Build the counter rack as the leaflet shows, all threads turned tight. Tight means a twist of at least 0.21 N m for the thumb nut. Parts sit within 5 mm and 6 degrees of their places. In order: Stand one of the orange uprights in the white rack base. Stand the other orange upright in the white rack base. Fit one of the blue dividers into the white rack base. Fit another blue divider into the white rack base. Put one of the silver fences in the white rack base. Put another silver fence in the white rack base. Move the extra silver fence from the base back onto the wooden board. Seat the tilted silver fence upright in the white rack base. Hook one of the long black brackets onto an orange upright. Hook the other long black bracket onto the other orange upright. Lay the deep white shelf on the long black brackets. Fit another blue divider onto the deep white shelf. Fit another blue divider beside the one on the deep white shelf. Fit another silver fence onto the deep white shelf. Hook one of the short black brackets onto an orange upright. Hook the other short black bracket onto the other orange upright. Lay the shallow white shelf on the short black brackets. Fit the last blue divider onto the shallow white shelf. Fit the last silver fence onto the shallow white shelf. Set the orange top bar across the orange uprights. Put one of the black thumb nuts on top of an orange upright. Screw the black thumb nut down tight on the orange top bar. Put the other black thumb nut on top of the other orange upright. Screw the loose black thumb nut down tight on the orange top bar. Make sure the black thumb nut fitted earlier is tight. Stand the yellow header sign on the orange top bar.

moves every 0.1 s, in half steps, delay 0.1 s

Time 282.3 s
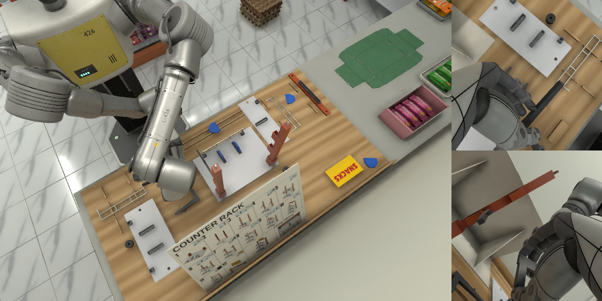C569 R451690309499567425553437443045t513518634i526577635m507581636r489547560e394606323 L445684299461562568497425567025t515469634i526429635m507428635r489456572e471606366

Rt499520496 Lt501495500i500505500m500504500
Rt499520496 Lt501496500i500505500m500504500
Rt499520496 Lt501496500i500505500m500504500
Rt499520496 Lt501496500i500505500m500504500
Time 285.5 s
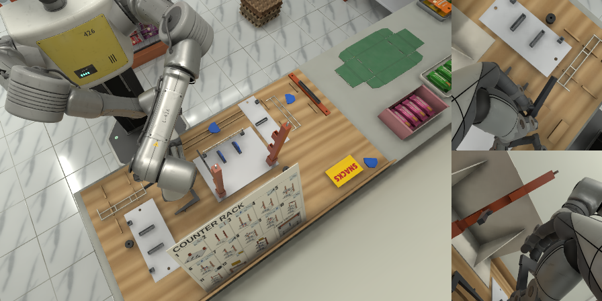C569 R451690309499566425553437443058t512513634i526587636m506588636r489545569e394606323 L445684299461562568497425567000t517456634i524440637m505442635r488453560e471606366

Rt500501500 Lt502469485
R498496504r500500501 Lt502469485
R498480520502496500500t500502500 Lt502469485i494520491
R496462538506492499500 Lt502469485
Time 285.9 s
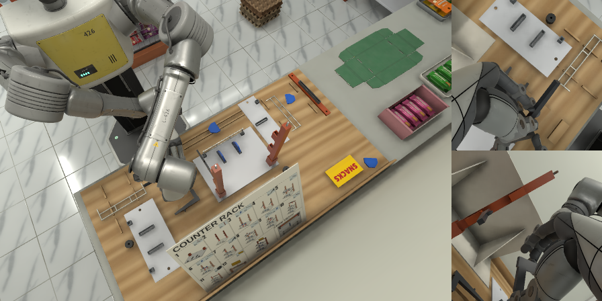C569 R451690310499567425553437443058t512513634i526587636m506588636r489543571e394606323 L445684299462562568497425567000t517456634i527445635m505442635r488453560e471606366

R485440543512484497500t500501500 Lt503471485i496514494
R472426535518478498500e434424476 Lt503471485i501517492m501511494
R452420501520474498500e395416452 Lt503474487
R433424466522472499500e351426427 L500498502t501482491i504513494m502509495
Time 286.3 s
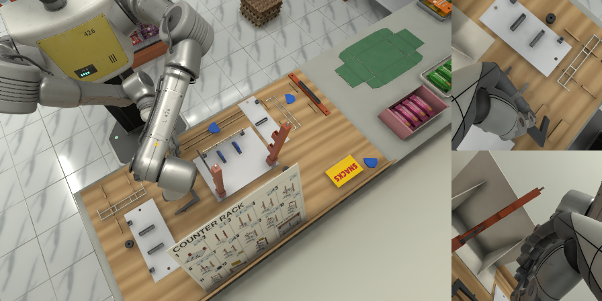C569 R448677318509574433560442445057t513514634i526587636m506588636r489544571e386595321 L445684299461562568497426567000t519449632i518444635m504443634r488453560e471606366

R422438439525472497500e317448413 L517494510498502498500t501485493i504512495m501508496
R420454424525472497500e298476415 L534488522494506497500t501486494
R419474418525472497500e288508419 L542478541486514496500t500486494m500512495
R419494418523472497500e288536434 L538470559482522498500t501485493m500512494
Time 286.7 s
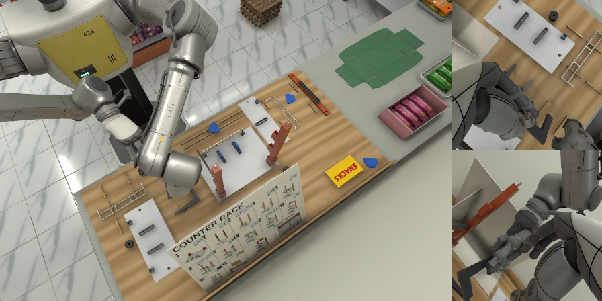C569 R433666305523583450570450449057t513514634i526587636m506588636r489544572e351583305 L450682302464565567498428569000t519449632i525443636m505440635r488453560e474604369

R421516420523472497500e298560451 L532460570478526496500t501481491i497515494m500513493
R422534421525470497500e316576469 L530456576476528495500t502478489i496517493m500515492
R426548421525470497500e339584482 L527454578474528495500t502476488i495518492m500515492
R430556426523472497500e366588493 L527456580476528495500t502476488
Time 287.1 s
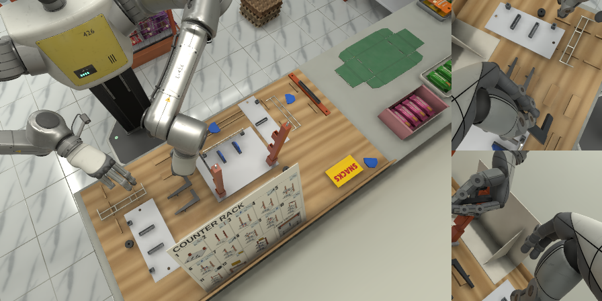C569 R417670289533589470579456457057t513514634i526587636m506588636r489544572e309593295 L457675316479577561510440579000t519450632i526443636m507440636r488453560e484593385

R432558428522472499500 L527458582476528495500t502476488m499515492
R433554432522474499500 L527458582476530495500t503475486i498520491
R436542440520478498500 L531460580476530497500t503475486e536486605
R443530449516482498500 L537464579476528497500t502475487e534496607
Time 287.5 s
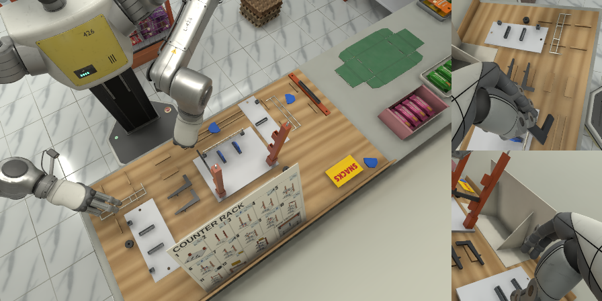C569 R404682276538592491586461467057t513514634i526587636m506588636r489544572e284610295 L464667332494588548526455585000t519449632i526442636m507440636r488453560e493586408

R456516463510488499500 L548474576478528496500t502476487i494517492e534510607
R468508476 L558482571476528495500t502476487e533524602
R485500490 L570496560476528495500t502476487e530534594
L577506549476528495500t502476487e525540581
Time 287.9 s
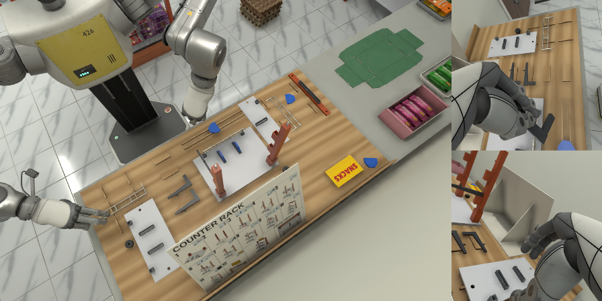C569 R395685269539592500588462471057t513514634i526587636m506588636r489544572e274621297 L475662346505595531543470585000t519449632i527443636m507439636r488453560e501587433

L579518535478530496500t503476487e521542565
R500500500 L580526523476530495500t503476487e518542550
L579532513476528495500t503476487
L580534507477528493500t503476487
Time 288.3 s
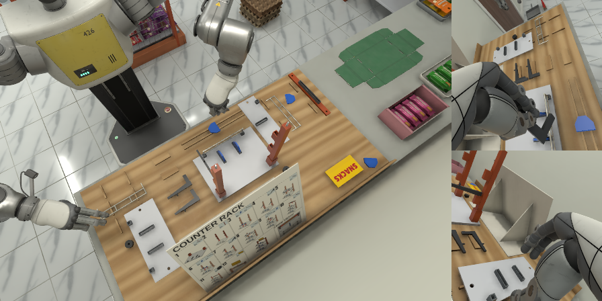C569 R395685269539592500588462471057t513514634i526587636m506588636r489544572e273621297 L490666352512598514558481579000t519449632i526443636m507439636r488453560e505596449

L580536503477528493500t503476487
R500498502 L578536501474528495500t503476487m498516491
L577536497474528495500t503476487
L573534492477528493500t503476487m498517491
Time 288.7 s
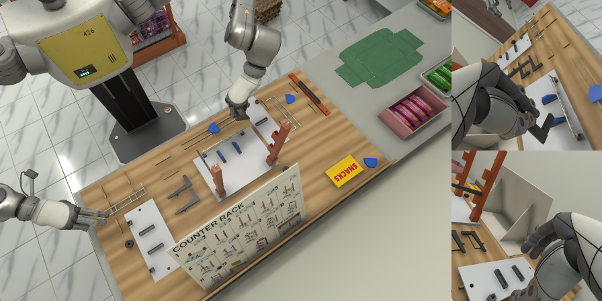C569 R395685269539592500588462471057t513514634i526587636m506588636r489544572e273621297 L509675351517598491574494567000t519449632i526443636m506440636r488453560e508604454

L562528485481524494500t503476488
L549520477484518496500t502476487e510516467
L533510474490512497500t502477488m504509495
L519504476t502478488
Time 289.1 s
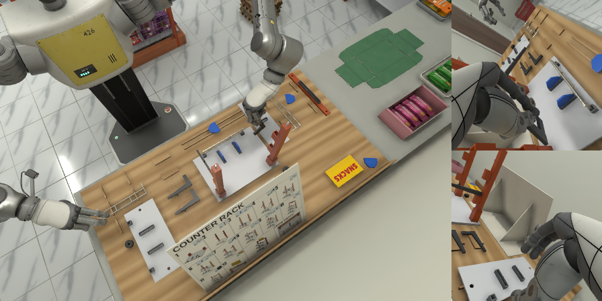C569 R395685269539592500588463471057t513514634i526587636m506588636r489544572e273621297 L522681346516595475584500555000t519447631i527442636m502446633r488453560e511610451

L508500487t502478488
Lt502480489m502513493
L498496502t502481489
Lt501481489
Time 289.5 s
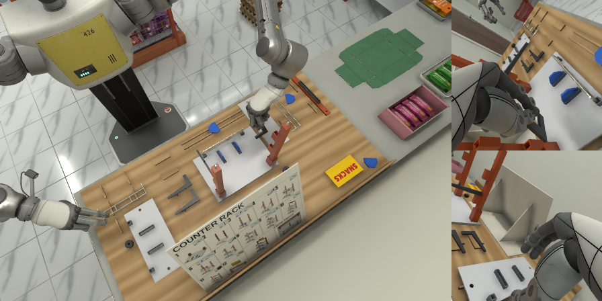C569 R395685269539592500588463471057t513514634i526587636m506588636r489544572e273621297 L524681344517595474584500554000t520444630i527440637m504442634r488453560e512611447

L498498502498500500500t501481489
Lt501481489
L502498496t501481489
L510498485t501481489
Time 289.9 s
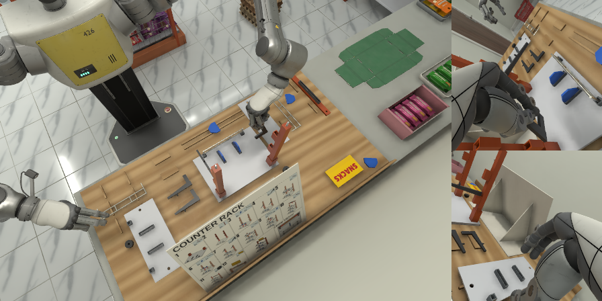C569 R395685269539592500588463470057t513514634i526587636m506588636r489544572e273621297 L524681344517595473584500554000t520444630i527440637m504442634r488453560e512611448

L513500477t501481489
L513502477t501481489
L508500485t501481489
Lt501481489
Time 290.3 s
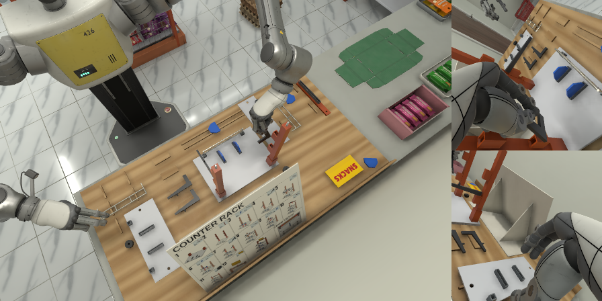C569 R395685269539592500588463470057t513514634i526587636m506588636r489544572e273621297 L526682339517595474585500553000t520444630i527440637m504442634r488453560e512612443

Lt501481489
Lt501481489
Lt501481489
L498498504498504496500t501484491i494519492m502513494
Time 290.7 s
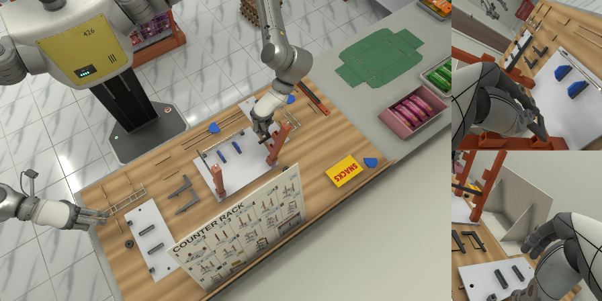C569 R395685269539592500588462471057t513514634i526587636m506588636r489544572e273621297 L527682339517595474584500554000t520444630i527440637m504442634r488453560e512612442

L493498509499510490500t501486493i494518493m502512495
L488496515498516482500t500488493i495517493m502511495
L486496519497520475500t500489494m502510496
L486498519497522473500t500490495i497518493
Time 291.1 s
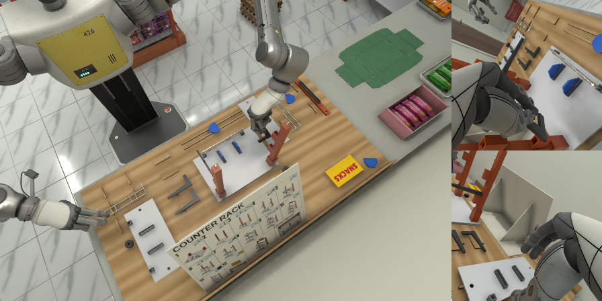C569 R395685269539592500588463471057t513514634i526587636m506588636r489544572e273621297 L526682340524593471588492546000t520444630i526439637m504442634r488453560e512611444

L488500517497524472500t500490495
L488500517497524472500t500488494i496515494e495488511
L486498517497524472500t501487494m500511494
L488496519497524472500t501487494
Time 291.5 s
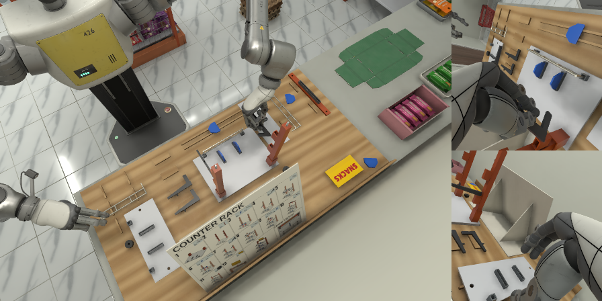C569 R395685269539592500588463471057t513514634i526587636m506588636r489544572e273621297 L524682343535587464592476533000t519448631i527442636m506440636r488453560e511609448

L488496519497524472500t501487494i496513495
L490496519497524472500t501488494
L490494519497524470500t501488495
L492492517497524470500t501488495
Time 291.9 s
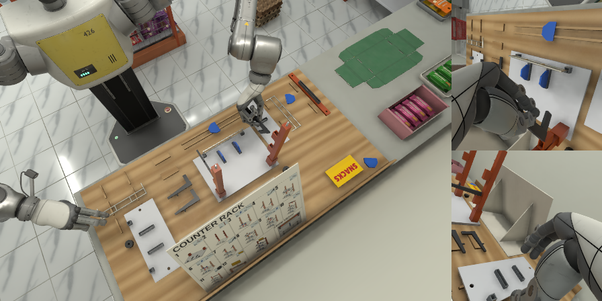C569 R395685269539592500588463471057t513514634i526587636m506588636r489544572e273621297 L522681347546576454588455515000t519448631i527442636m505440636r488453560e510608454

L494490515497524472500t501488495
L496490514497524472500t501488495
L498488514497524472500t501488495
L503490508497524472500t501488494
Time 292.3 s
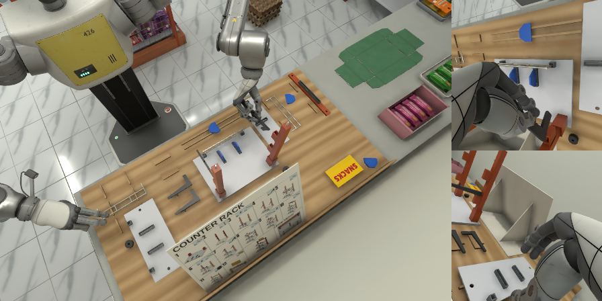C569 R395685269539592500588463471057t513514634i526587636m506588636r489544572e273621297 L522679349553564444578437502000t519448632i527442636m505440636r488453560e509608459

L508496501497524472500t501488494
L509504495497524472500t501488494
L509508493497524472500
L507508493495524471500
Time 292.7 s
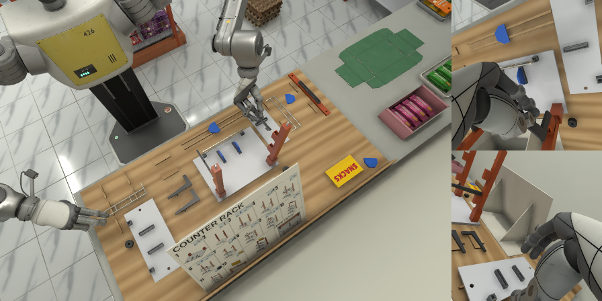C569 R395685269539592500588463471057t513514634i526587636m506588636r489544572e273621297 L523678348554553434564424491000t519448631i527442636m505440636r488453560e509609461

L507508493495524469500e502504496
L507508493497524472500
L505508493497524473500
L507508495497520475500
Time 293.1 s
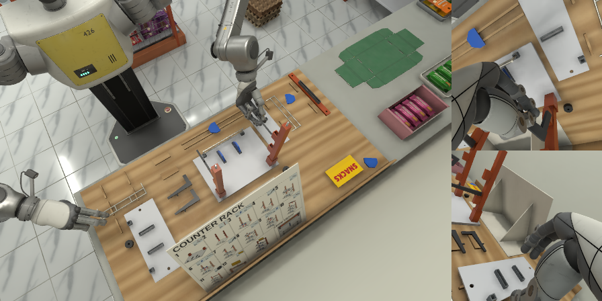C569 R395685269539592500588463471057t513514634i526587636m506588636r489544572e273621297 L525680346551540424544412483000t519448631i527442636m505440636r488453560e509611461

L507506495498516480500
L505504494497510488500
hold
L500500502
